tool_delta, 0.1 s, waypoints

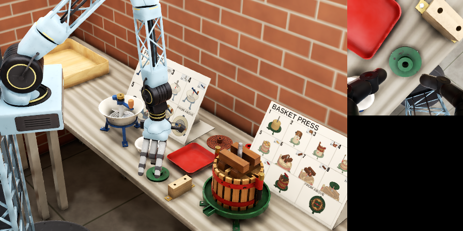R -54 1127 1514, 1 100 0, -25 1 -97, 57, tips 0 -46 171, 30 124 157, 0 35 162, -30 125 157. Base. Camera 1218, 0 53 85, 100 0 0

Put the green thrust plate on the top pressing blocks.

R496499514499498502494t500508488i500500500m500500500r500500500 B500500501
